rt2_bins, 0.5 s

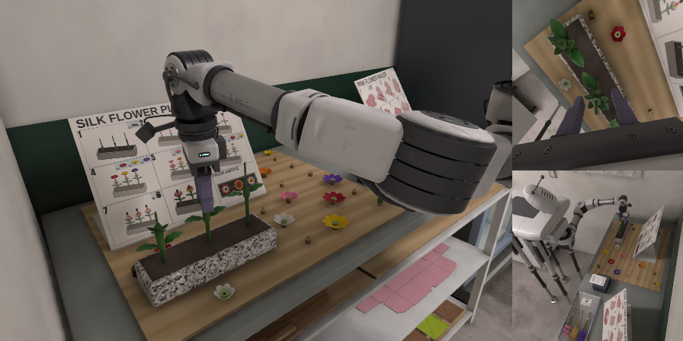R 569 444 156, 0 0 -100, 96 -30 0, 44. Base. Camera 73 671 443, 75 -52 -40, -58 -81 -4

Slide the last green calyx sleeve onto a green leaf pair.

0 128 127 151 128 128 128 154 128 128 128
